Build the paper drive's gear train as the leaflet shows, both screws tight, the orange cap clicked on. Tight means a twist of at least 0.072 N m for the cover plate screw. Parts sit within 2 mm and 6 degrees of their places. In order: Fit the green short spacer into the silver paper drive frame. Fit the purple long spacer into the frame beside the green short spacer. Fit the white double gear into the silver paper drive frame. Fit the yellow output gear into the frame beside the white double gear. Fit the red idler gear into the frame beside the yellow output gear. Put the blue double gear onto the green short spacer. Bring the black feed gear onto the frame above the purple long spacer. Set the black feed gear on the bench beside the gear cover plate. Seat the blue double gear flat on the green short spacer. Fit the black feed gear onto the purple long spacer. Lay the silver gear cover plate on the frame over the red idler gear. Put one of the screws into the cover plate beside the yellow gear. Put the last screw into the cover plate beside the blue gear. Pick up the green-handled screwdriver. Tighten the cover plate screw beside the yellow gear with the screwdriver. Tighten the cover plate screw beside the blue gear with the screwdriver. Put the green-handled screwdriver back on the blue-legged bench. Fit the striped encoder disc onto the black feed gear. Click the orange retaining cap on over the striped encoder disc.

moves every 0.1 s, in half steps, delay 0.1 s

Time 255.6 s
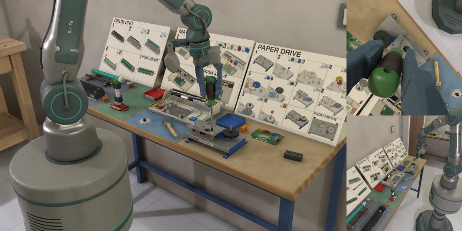C527 R518632539510600499401510510031e439512513

R510496488498398498500
R510498492498416498500
R507498494500438500500
R502498497500466500500
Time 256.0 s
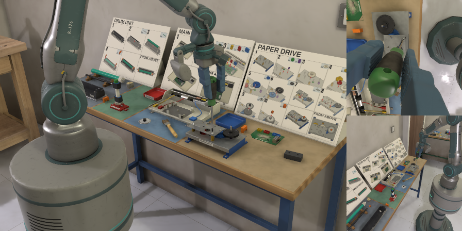C527 R520632537509599505417510445031e440512512

hold
hold
hold
R498498499
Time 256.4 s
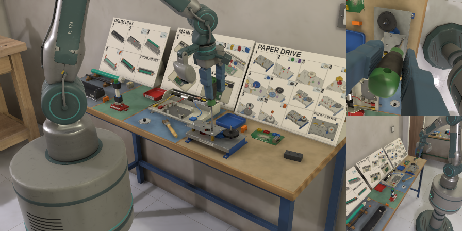C527 R520632537508599506423510438031e441512512

hold
hold
hold
R496500499
R496504499
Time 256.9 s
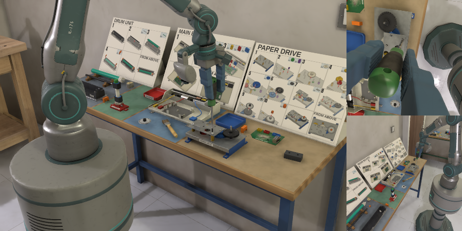C527 R521632537508599506422510438031e441512512

R498506499
R498504499500502500500
R493500499500522500500
R489500501501546498500
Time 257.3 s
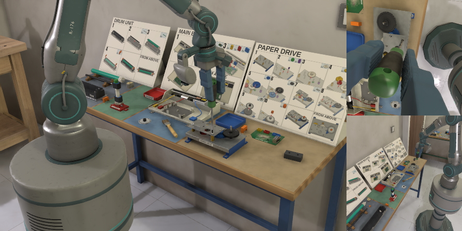C527 R521633537508600506421510440031e442512512

R485500504501574498500
R484500509502594501500
R485500514501604503500
R488500514502606502500
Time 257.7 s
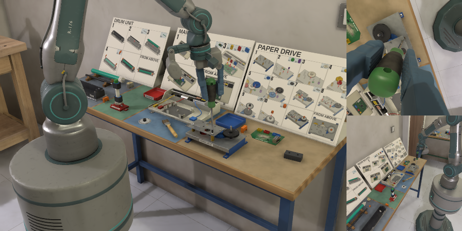C527 R518633538511599499401511495031e440512513

R489500517502606500500
R492500517504606499500
R497500517504608500500
R502500516503608500500
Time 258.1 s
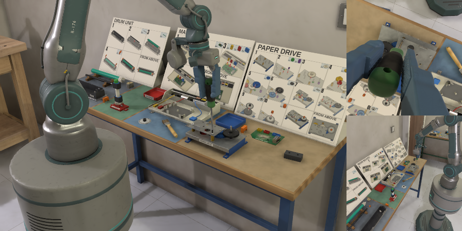C527 R516633542507599491428511568031e441513516

R505500515503606500500
R507500513503606499500
R510500509503606499500
R513500507502606500500
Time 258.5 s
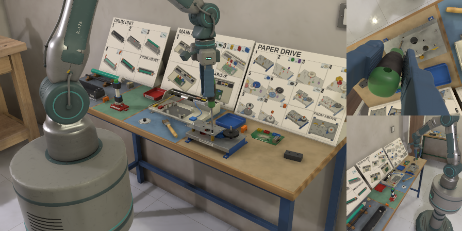C527 R518633546499599489499511599031e447515519

R514500505502608500500
R515500502499608498500
R514500497499606498500
R513500491500606500500
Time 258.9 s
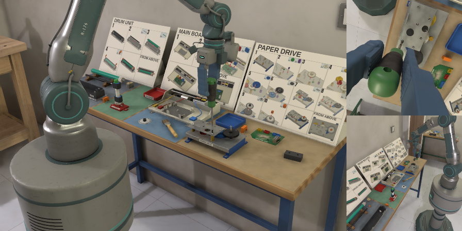C527 R522633547492599493572510569031e453518520

R513500487500608500500
R510500485500608500500
R506500485499606502500
R505500482500606502500
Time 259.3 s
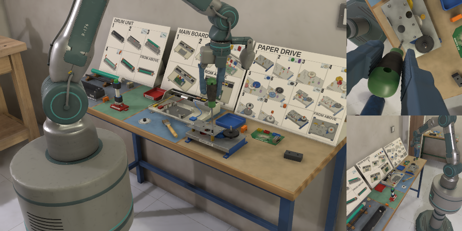C527 R525633545490600502599510496031e455518518

R501500482500606502500
R498500482501604502500
R495500484499584503500
R495500488500560503500
